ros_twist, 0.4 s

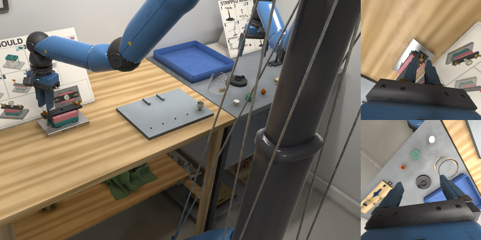R 486 -324 198, 0 0 -100, 30 96 0, 94. L 487 530 106, 0 1 -100, 75 66 0, 24. Base. Camera -693 681 844, 71 -42 -56, -45 -89 10

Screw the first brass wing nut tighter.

right_twist: {linear: {x: 0.000, y: 0.000, z: 0.000}, angular: {x: 0.00, y: 0.00, z: 0.00}}
right_gripper: {position: 0.094}
left_twist: {linear: {x: 0.017, y: -0.074, z: 0.043}, angular: {x: 0.01, y: -0.01, z: 1.65}}
left_gripper: {position: 0.024}
cmd_vel: {linear: {x: 0.000, y: 0.000}, angular: {z: 0.000}}
